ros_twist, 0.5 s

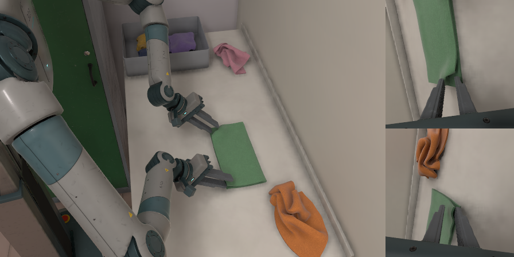R 555 -223 35, 79 0 -62, -62 0 -79, 24. L 594 17 36, 67 -8 -74, -73 9 -67, 23. Base. Camera 258 -855 1029, 20 65 -73, 95 -30 -1

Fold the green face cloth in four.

right_twist: {linear: {x: -0.017, y: -0.012, z: 0.116}, angular: {x: -0.01, y: 0.29, z: 0.00}}
right_gripper: {position: 0.041}
left_twist: {linear: {x: -0.058, y: -0.016, z: 0.083}, angular: {x: 0.02, y: 0.05, z: 0.07}}
left_gripper: {position: 0.041}
cmd_vel: {linear: {x: 0.000, y: 0.000}, angular: {z: 0.000}}
